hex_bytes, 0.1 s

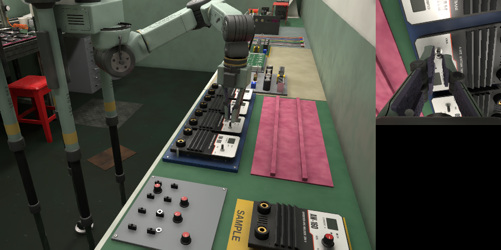R 128 385 836, -1 100 0, -90 -1 43, 10. Base. Camera 1264, 0 45 89, 100 0 0

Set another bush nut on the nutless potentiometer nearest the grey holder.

7FE7FA808800800800EB4800800800
